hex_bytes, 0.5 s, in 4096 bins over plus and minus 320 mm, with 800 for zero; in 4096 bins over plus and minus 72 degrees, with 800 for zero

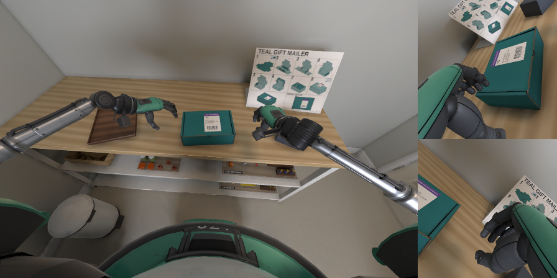R 192 409 378, -6 93 37, -11 -38 92, 21, tips 16 28 125, 21 64 125, 4 64 125, -12 65 121, -27 66 110. L -178 419 404, 21 97 13, -78 25 -57, 74, tips 15 -2 124, 21 -92 125, 4 -91 125, -13 -92 122, -28 -93 108. Base. Head 2 50. Camera 560, 0 80 60, 100 0 0

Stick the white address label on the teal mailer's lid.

800800800800800800C7B8008008008008008008008008008008008008008008007688577AE7AB7F17CE38D800800800800800800800800800800800800800800800800800800800800
